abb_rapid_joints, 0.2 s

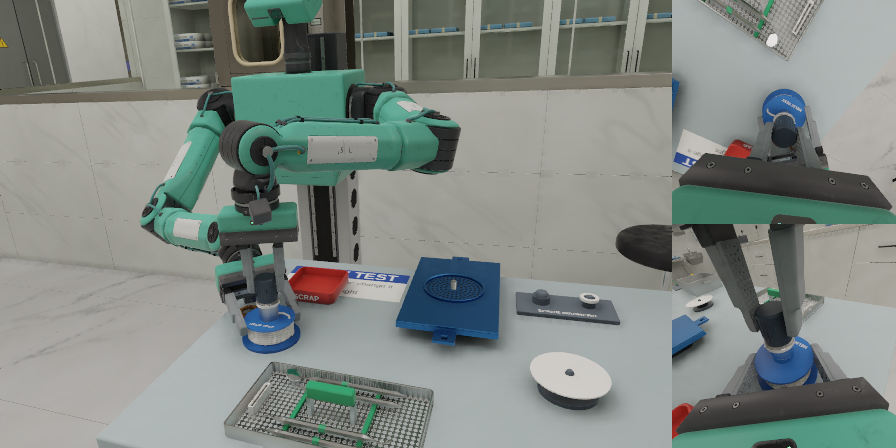R joints 56 -1 -63 71 -157 35 26, 747 218 31, 66 65 -37, 70 -71 1, 77. L joints 87 27 -78 64 82 -98 -123, 747 220 94, 0 0 -100, 36 -93 0, 32. Torso joints 493. Base. Camera 1339 556 419, -89 -32 -33, -33 94 -5
T_ROB_R: MoveAbsJ [56.2,-0.8,-63.2,71.2,-156.5,35.5,26.1], vmax, fine, tool0;
T_ROB_R: g_MoveTo 76.8;
T_ROB_L: MoveAbsJ [86.6,27.5,-77.6,64.0,82.4,-98.2,-123.3], vmax, fine, tool0;
T_ROB_L: g_MoveTo 32.3;
Set_torso [492.8];
Set_base [0.0,0.0,0.0];

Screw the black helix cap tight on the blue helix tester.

T_ROB_R: MoveAbsJ [55.7,-0.7,-63.3,71.0,-157.0,35.1,26.2], vmax, fine, tool0;
T_ROB_R: g_MoveTo 66.8;
T_ROB_L: MoveAbsJ [86.4,27.8,-78.3,64.4,82.7,-97.0,-144.0], vmax, fine, tool0;
T_ROB_L: g_MoveTo 27.3;
Set_torso [498.0];
Set_base [0.0,0.1,0.0];
